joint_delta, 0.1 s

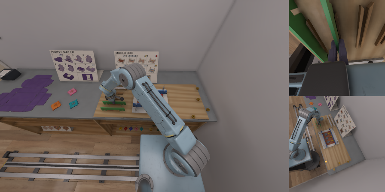R joints -41 59 15 82 -32 49 -39, 453 458 46, 0 0 -100, 100 0 0, 5. Torso joints 523. Base. Head 1 54. Camera 14 186 741, 59 1 -80, 2 -100 0

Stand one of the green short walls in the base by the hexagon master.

R502482502505502515496495 B500500500
